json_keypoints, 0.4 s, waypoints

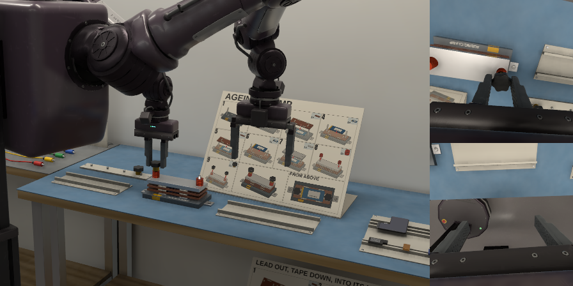R 410 -297 202, 0 0 -100, 31 -95 0, 110. L 466 77 93, 0 0 -100, -34 94 0, 31. Base. Camera -566 -924 549, 76 59 -27, 62 -78 4
{"right": {"points": [410.0, -297.1, 322.3, 389.9, -235.2, 202.3, 430.6, -358.7, 202.3]}, "left": {"points": [465.5, 76.3, 213.0, 456.8, 100.8, 93.0, 474.2, 52.6, 92.9]}, "base": [0.0, 0.0, 0.000]}

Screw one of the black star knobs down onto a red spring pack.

{"right": {"points": [409.9, -297.5, 322.2, 389.9, -235.7, 202.2, 430.6, -359.2, 202.3]}, "left": {"points": [465.7, 75.3, 213.3, 454.9, 105.3, 93.5, 476.3, 46.3, 93.2]}, "base": [0.2, 0.3, 0.000]}
